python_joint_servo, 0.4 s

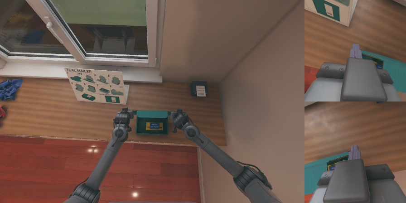R joints 7 28 -48 95 5 -63 57, 463 -171 902, 49 -8 -87, -15 -99 1, 0. L joints -6 6 -22 93 21 -57 9, 472 170 902, 50 5 -87, 10 -100 0, 0. Torso joints 718. Base. Head 0 69. Camera 216 0 1745, 36 0 -93, 0 -100 0
right.servo_j([0.121, 0.493, -0.831, 1.657, 0.081, -1.096, 0.989])
right.gripper.move(0.000)
left.servo_j([-0.112, 0.099, -0.387, 1.630, 0.362, -0.992, 0.152])
left.gripper.move(0.000)
torso.move(0.718)
base.move(0.000, 0.000, 0.000)
head.move(0.001, 1.199)

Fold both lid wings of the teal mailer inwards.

right.servo_j([0.108, 0.513, -0.875, 1.691, 0.131, -1.105, 0.987])
left.servo_j([-0.148, 0.112, -0.415, 1.665, 0.398, -0.987, 0.147])
left.gripper.move(0.001)
head.move(0.003, 1.199)
